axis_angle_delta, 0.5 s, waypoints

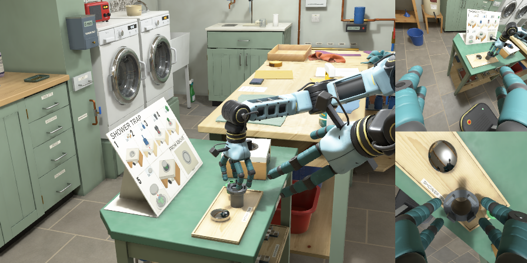R 544 -195 96, 0 0 -100, 61 -79 0, 58, tips 18 -37 131, 19 38 131, -19 37 131, -19 -37 131. L 387 348 403, 61 -58 -54, -56 -80 23, 112, tips 19 66 131, 19 -66 131, -19 -66 131, -19 66 131. Base. Camera 442 1080 726, 16 -93 -34, -99 -15 -4

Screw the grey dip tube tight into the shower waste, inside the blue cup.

right position: 0.0 0.0 -1.0; rotation: -0.25 -0.55 0.80 0.2; gripper: 5.7; thumb: 0.0 0.2 0.0; index: 0.0 -0.3 0.0; middle: 0.0 -0.3 0.0; ring: 0.0 0.3 0.0
left position: 0.0 0.0 0.0; rotation: 0.80 -0.59 -0.07 0.1
